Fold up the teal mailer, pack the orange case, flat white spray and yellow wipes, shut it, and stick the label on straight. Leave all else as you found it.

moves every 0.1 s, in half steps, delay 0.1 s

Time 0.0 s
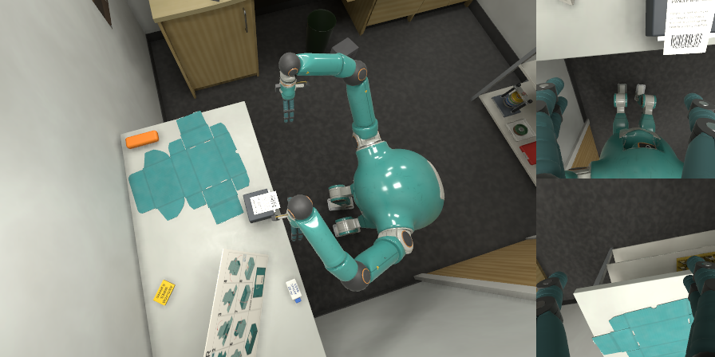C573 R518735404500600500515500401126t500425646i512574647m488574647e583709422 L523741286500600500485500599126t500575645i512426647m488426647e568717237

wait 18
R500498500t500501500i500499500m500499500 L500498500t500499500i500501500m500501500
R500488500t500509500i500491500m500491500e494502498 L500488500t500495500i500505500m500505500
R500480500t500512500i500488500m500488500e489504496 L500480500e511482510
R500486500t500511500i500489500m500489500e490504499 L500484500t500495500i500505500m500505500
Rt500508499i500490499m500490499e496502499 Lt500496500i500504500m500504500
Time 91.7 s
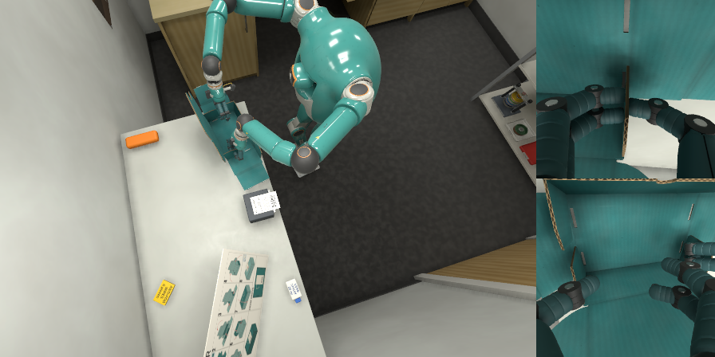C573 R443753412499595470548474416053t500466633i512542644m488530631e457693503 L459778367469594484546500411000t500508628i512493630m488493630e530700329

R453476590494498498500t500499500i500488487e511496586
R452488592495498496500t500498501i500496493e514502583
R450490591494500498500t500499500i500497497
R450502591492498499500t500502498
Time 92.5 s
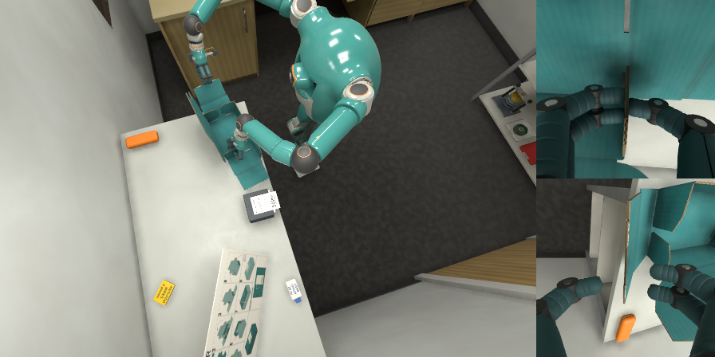C573 R421753452500589455551461423044t500468631i512530630m488528630e466697538 L459778367469594484546500411000t500508628i512493630m488493629e531700329

R451536583485496499500t500500499m500501500
R472554545490498499500t500502499i500497500m500499500
R497568501t500500499i500500501m500502501
R515572469
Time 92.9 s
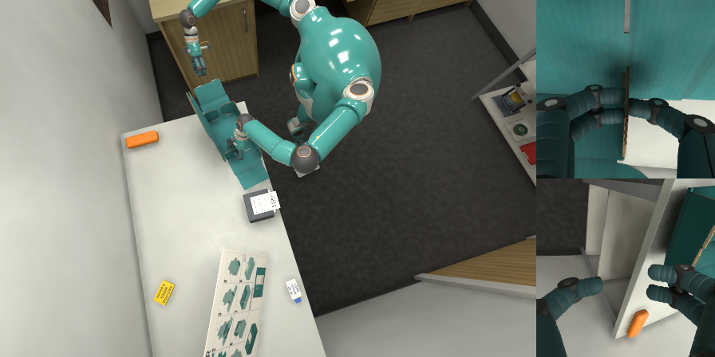C573 R415763462502585448552455427042t500469629i512528630m488528630e468703543 L459778367469594484546500411000t500508628i512493630m488493629e530700329

R520564458500500500500i500501500
R514540471m500501500
Rt500500501
R500502500
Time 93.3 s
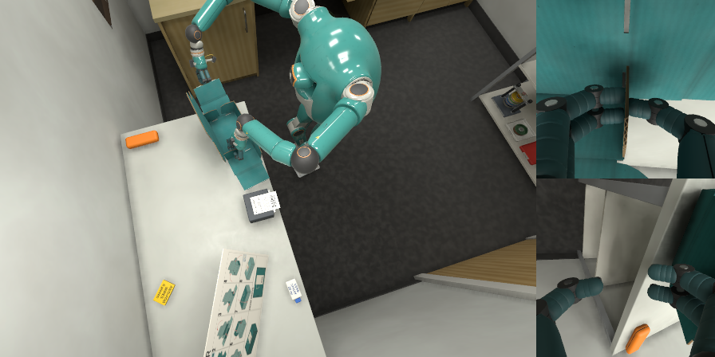C573 R418772456502585448552455427043t500469629i512529631m488530631e466707540 L459778367469594484546500411000t500508628i512493630m488493629e530700329

hold
R500502500
hold
R500502500
Lt500490495i500512490
hold
R500500500
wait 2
R508488482499500504500e499486497
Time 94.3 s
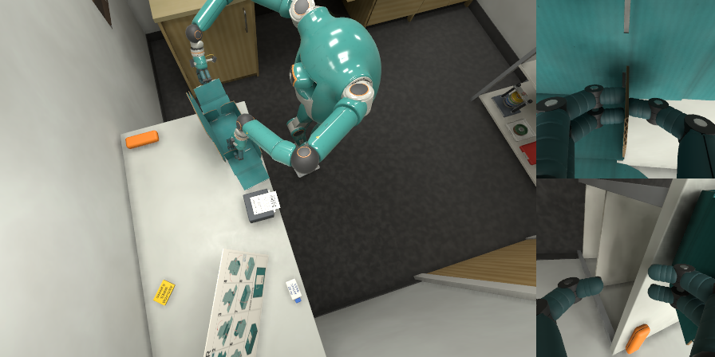C573 R418772457502585448552455427043t500469630i512529631m488530631e466707541 L459778367469594484546500411000t500508628i512493630m488493629e530700329

R517474461498500506500
R522470455496500505500
R522470455496500505500
R522470455497500508500
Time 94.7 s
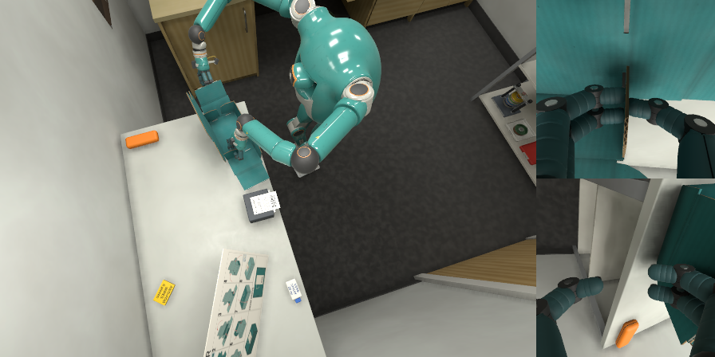C573 R423766448498584446554455428043t500469630i512529631m488530631e466703539 L459778367469594484546500411000t500508628i512493630m488493629e530700329

R522470455497500508500
R522478453496500507500
R524486449496500507500
R524490447495500509500e491490478
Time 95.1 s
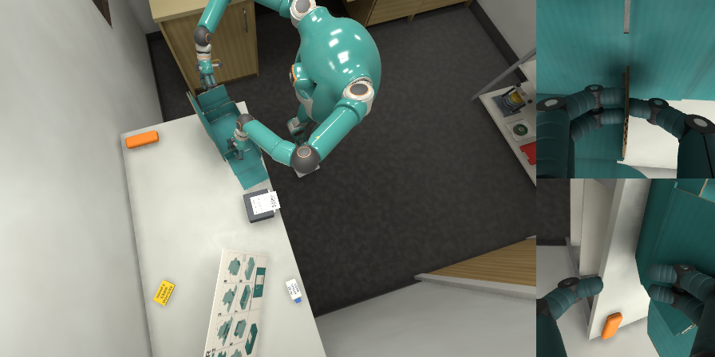C573 R428760437493582444556456430043t500469630i512529631m488530631e464701536 L459778367469594484546500411000t500508628i512493630m488493629e530700329

R524492447495500509500e491490478
R525500449495500509500e489498477
R525510449494500511500i500501500e487504475
R524516449494500513500
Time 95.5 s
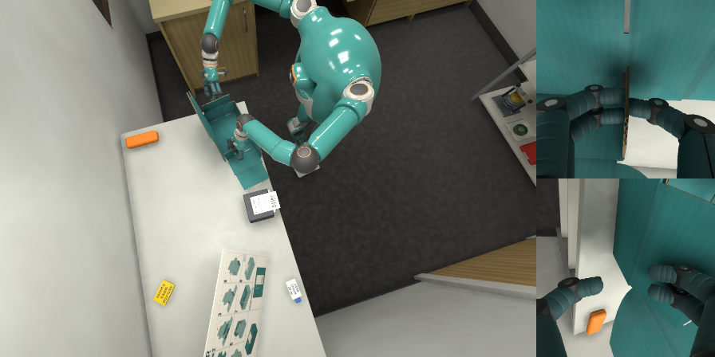C573 R433760426487579440559458431043t500469630i512529630m488530631e462700531 L460778367469594484546500411000t500508628i512493630m488493629e530700329

R522520455494500513500
R520532473
R518538489i500503502
R518544498500500500500
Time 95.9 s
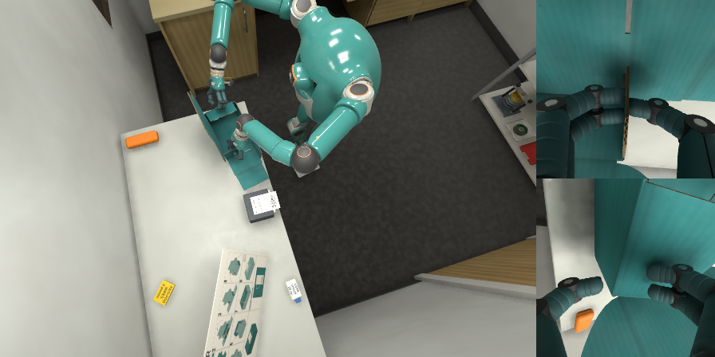C573 R438765419483576438562459433042t500469630i512528629m488530631e460704527 L459778367469594484546500411000t500508628i512493630m488493629e530700329

R515544501502500501500i500504503
R510544501511506506500
R504544499522512510500
R500538494525516513500
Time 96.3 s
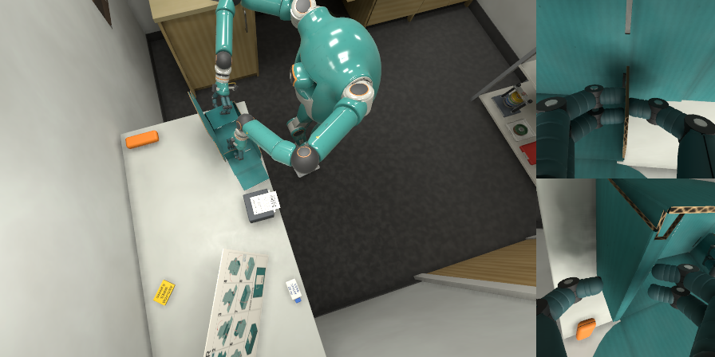C573 R440773419478580444560466428045t500469630i512534632m488530631e459708523 L459778367469594484546500411000t500508628i512493630m488493629e530700329

R496532494527518515500t500505500i500500501m500496500
R496522501521514513500t500512500i500499500m500488500
R496514505515510511500t500505498i500495499m500497499
R497512508514508509500t500508495i500488497m500494497
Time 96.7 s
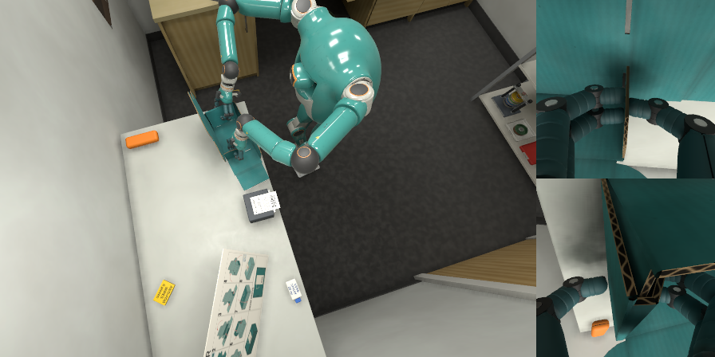C573 R440778419466584458555482418036t500476630i512534632m488525631e457709515 L459778367469594484546500411000t500508628i512493630m488493629e530700329

R497512508512508508500t500511492i500484494m500490494
R496512507512510508500t500512493i500485494m500489494
R497510508512508508500t500512496i500486494m500488496 Lt500491496i500513489
R498508506510508508500t500508499i500491497m500491498
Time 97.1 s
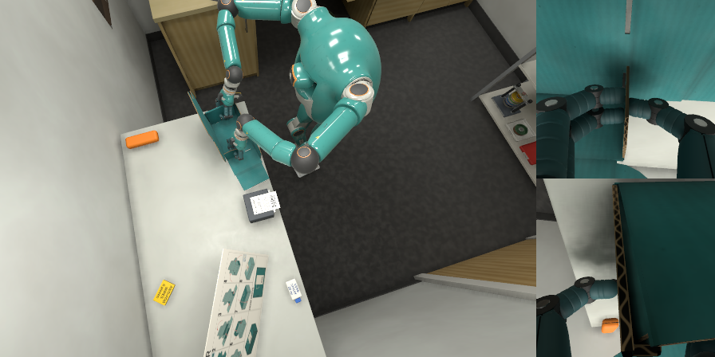C573 R439781420457585470550494413017t500486624i512521628m488518626e456710509 L459778367469594484546500411000t500508628i512493630m488493629e530700329

R497512508510508508500t500508498m500491498
R498512506507504504500t500508497i500492497m500491497
R498510506t500511496i500490497m500488497
R499508504i500490498m500487497
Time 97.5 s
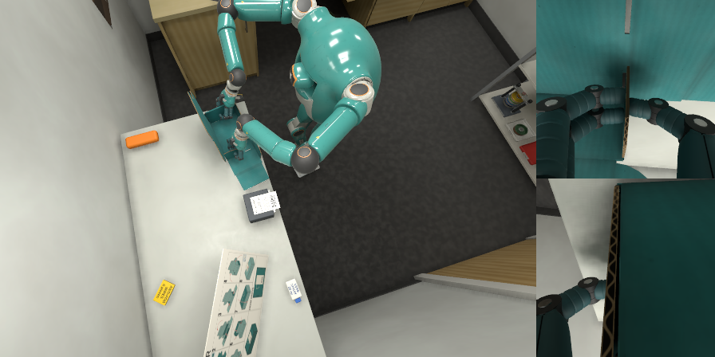C573 R438781422453585475546500411006t500491624i512515626m488513626e456710507 L459778367469594484546500411000t500509628i512494630m488493629e530700329

R500502500t500509496i500491497
R500502500t500510495i500490496m500488496
R500502500t500511494i500490496m500487495
R498502499t500512493i500489495
R498502499t500513493m500486494
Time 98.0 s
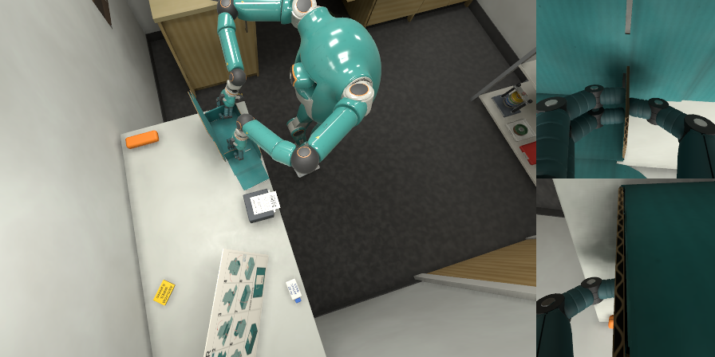C573 R439780422453585475546500411005t500491626i512513628m488513629e455710507 L459778367469594484546500411000t500509628i512494630m488493629e530700329

R498502499
Ri500488493m500485493
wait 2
Rt500507496i500494497m500492497
R498506499t500500499i500500501m500499500
Rt500499500i500502500m500501500e499496496
R498508499t500497500i500503500m500503500
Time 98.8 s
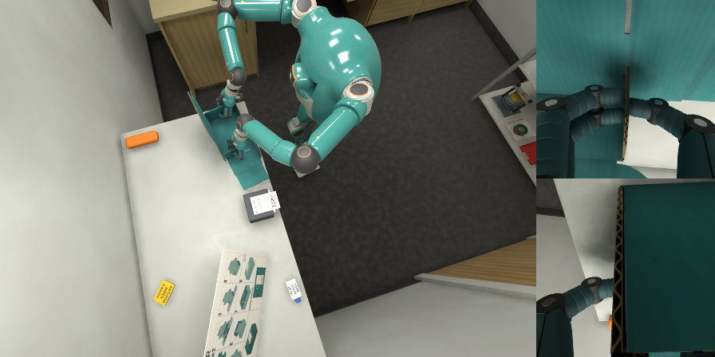C573 R439780422453585475546500411006t500490626i512514629m488513629e455709506 L459778367469594484546500411000t500509628i512494630m488493629e530700329

R498508499t500497500i500504499m500504500
R500506500t500497500i500503500
hold
Rt500497501i500500501m500500501
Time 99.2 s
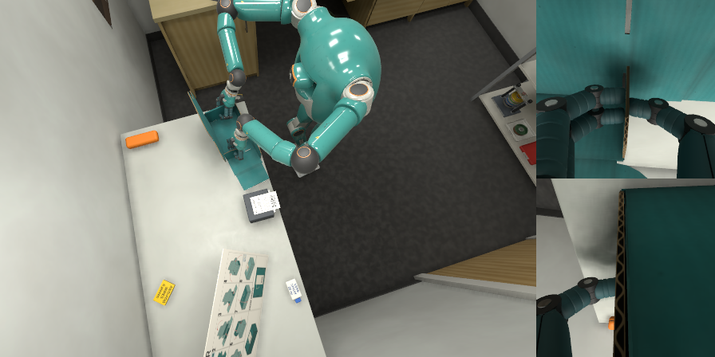C573 R439782422453585475546500411012t500487626i512517629m488517629e455710506 L459778367469594484546500411000t500509628i512494630m488493629e530700329

Rt500502503i500498501m500497501
Ri500497501m500496501
Ri500496501m500496500
R498500499t500503501i500496501m500500501
R498500499i500500501m500501500
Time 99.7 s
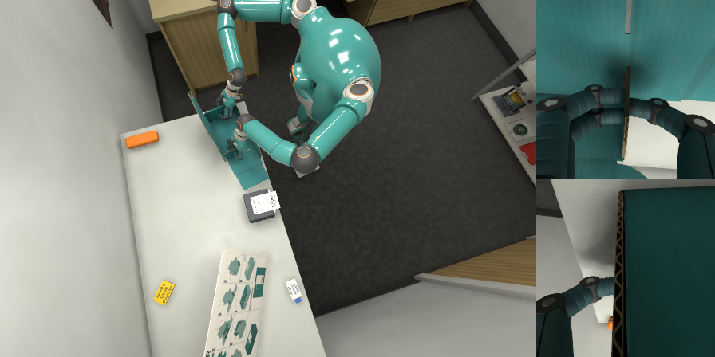C573 R439781422453585475547500412009t500489629i512515631m488514631e455710506 L459778367469594484546500411000t500509628i512494630m488493629e530700329

Rt500500501i500501500
Rt500504496i500494497m500494497
Rt500510491i500488493m500488493
Rt500515488i500484491m500484491
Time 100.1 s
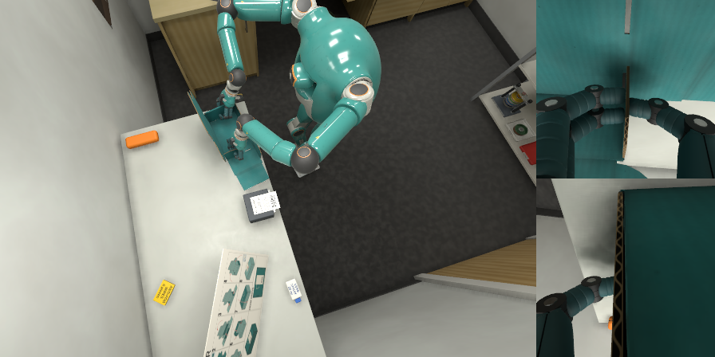C573 R439781422453585475547500412005t500491628i512513630m488513630e455710506 L459778367469594484546500411000t500509628i512494630m488493629e530700329

Rm500486493
R500500500
Rt500514490
R500498500
Ri500486492
hold
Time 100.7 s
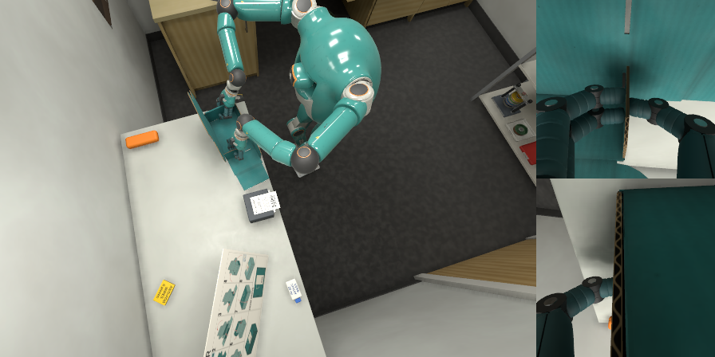C573 R439781422453585475546500411004t500491628i512512630m488512630e455709506 L459778367469594484546500411000t500509628i512494630m488494629e530700329

hold
R499498502
hold
R498498499
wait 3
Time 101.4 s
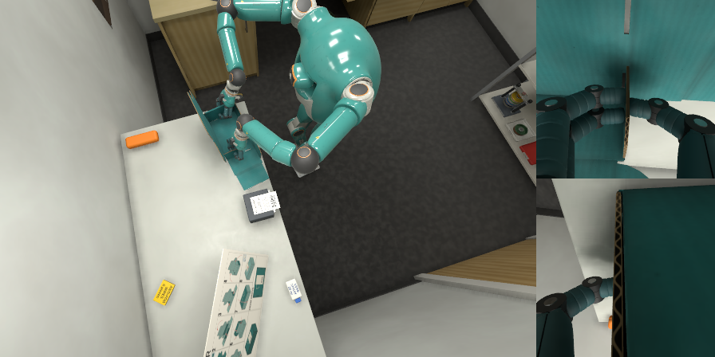C573 R439781421453585475546500411004t500491628i512512630m488512630e455709506 L459778367469594484546500411000t500509628i512494630m488494629e530700329

L500500500500500500500
hold
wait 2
L500500500500500500500
hold
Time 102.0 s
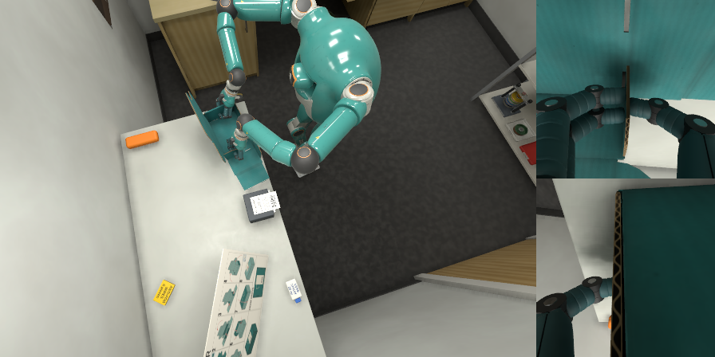C573 R438781421453585475547500411004t500491628i512512630m488512630e455709506 L459778367468594484546501411000t500509629i512494629m488494630e531700328

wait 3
Lt500495498i500507495m500504498
Lt500500499i500501500m500501500
Lt500502500i500499500m500499500
Lt500503500i500497500m500497500
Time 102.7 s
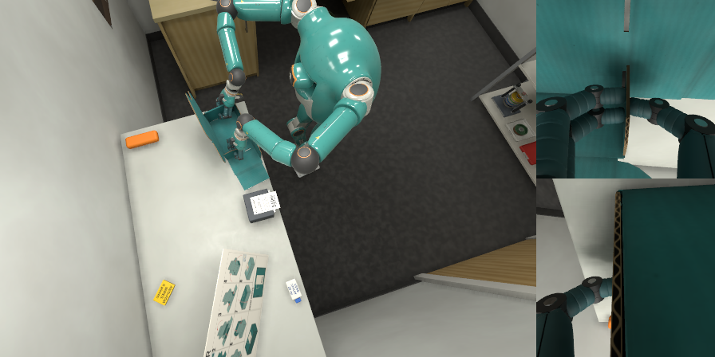C573 R438781421453585475547500411004t500491628i512512630m488512630e455709506 L459778367468594484546501411000t500510629i512493630m488493630e531700328

Lt500504500i500496500m500496500
Lt500507500i500492500m500491500
hold
Li500494501
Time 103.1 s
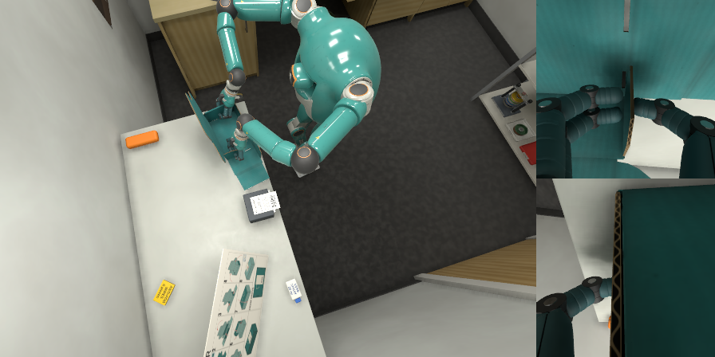C573 R438781421453585475547500411004t500491628i512512630m488512630e455709506 L459778367468594484546501411010t500515629i512488630m488488630e531700328

Lt500501501m500497501
hold
hold
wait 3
L500486500501500498500
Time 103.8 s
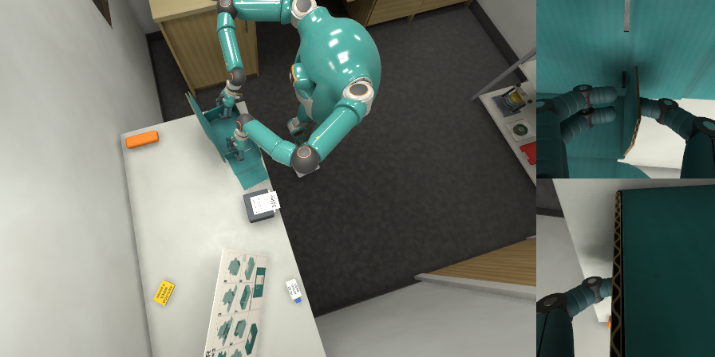C573 R438781421453585475547500411004t500491628i512512630m488512630e455709506 L459778367468594484546501411017t500518630i512484631m488483631e531700328

L500458500
L496436505501500498500t500494500i500505500m500505500
L492430516501500496500
L478444539506500496500t500494500i500505500m500505500
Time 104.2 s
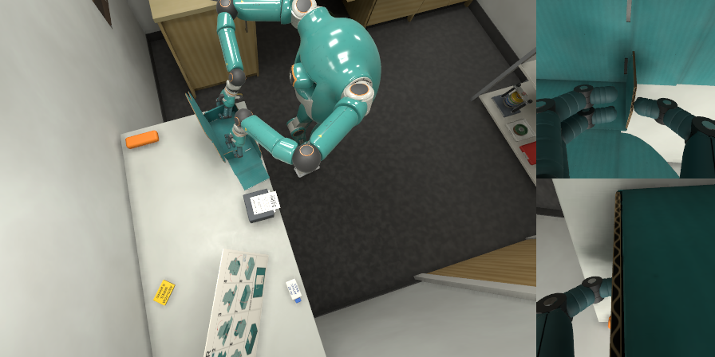C573 R439781421453585475547500411004t500491628i512512630m488512630e455709506 L459766369470594485546500411010t500514630i512487631m488486631e531694329

L460472569511502491500t500501500i500505500m500505500
L450494586517502487500i500505500m500505500e439506562
R499500502 L447500590517502487500i500505500m500505500
L447500590516502489500i500505500m500505500
